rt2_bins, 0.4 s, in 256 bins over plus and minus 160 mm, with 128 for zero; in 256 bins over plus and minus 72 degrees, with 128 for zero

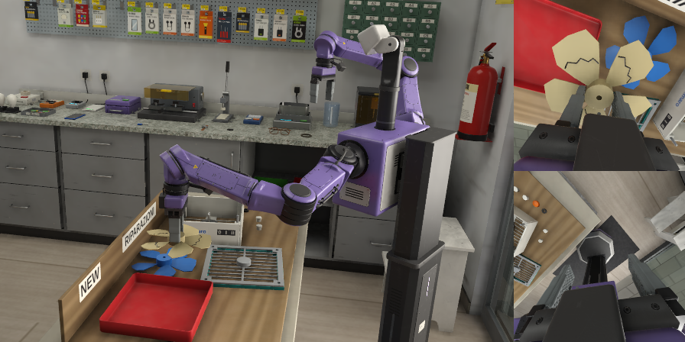R 408 -119 450, 0 0 -100, 0 -100 0, 94. L 307 697 168, 0 0 -100, 64 -77 0, 47. Base. Camera -708 1564 787, 62 -73 -31, -75 -66 5

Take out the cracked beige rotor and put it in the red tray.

0 128 128 128 128 128 128 0 87 191 119 127 128 128 154 128 128 128
